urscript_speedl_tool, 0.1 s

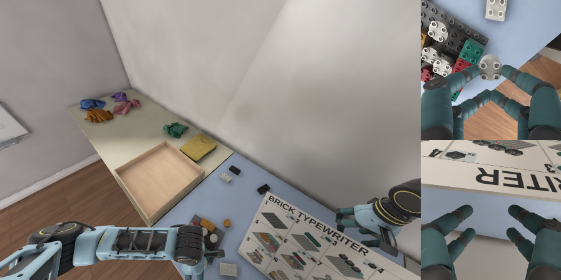R 440 517 149, 0 100 0, -87 0 48, 46, tips 19 -31 131, 19 31 131, -19 31 131, -19 -31 131. L -49 650 92, 1 100 -2, 1 -2 -100, 24, tips 19 19 130, 19 -21 131, -19 -5 126, -19 5 126. Base. Camera 738, 0 67 74, 100 0 0

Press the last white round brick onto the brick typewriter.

speedl(in_tool([0.000, 0.000, 0.000, 0.00, 0.00, 0.00]), a=5) # right
rq_move(150) # right
set_thumb([0.000, 0.000, 0.000]) # right
set_index([0.000, 0.000, 0.000]) # right
set_middle([0.000, 0.000, 0.000]) # right
set_ring([0.000, 0.000, 0.000]) # right
speedl(in_tool([0.017, -0.028, 0.003, -0.01, 0.01, 0.74]), a=5) # left
rq_move(234) # left
set_thumb([0.000, 0.000, 0.000]) # left
set_index([0.000, 0.000, 0.000]) # left
set_middle([0.000, 0.000, 0.000]) # left
set_ring([0.000, 0.000, 0.000]) # left
set_base([0.000, 0.000, 0.00])
